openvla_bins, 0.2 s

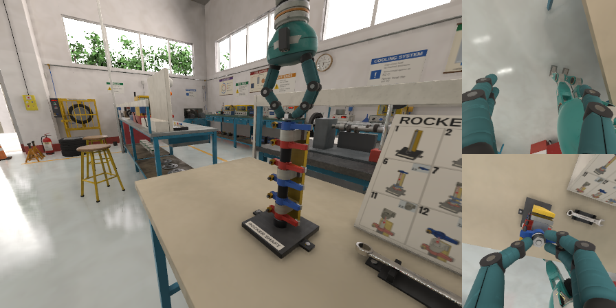R 118 -87 350, 6 97 23, 82 8 -56, 18, tips 0 -19 145, 12 16 146, -12 16 147. L -366 -86 82, -1 97 26, 100 -1 8, 126, tips 0 75 145, 12 -74 147, -12 -74 147. Base. Head 5 15. Camera 282, 0 -97 -26

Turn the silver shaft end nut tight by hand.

128 128 128 128 118 125 36 128 128 128 128 128 128 128 129 128 128 128 128 128 128 128 255 128 128 128 128 128 128 128 128 128 128 128 128 128 128
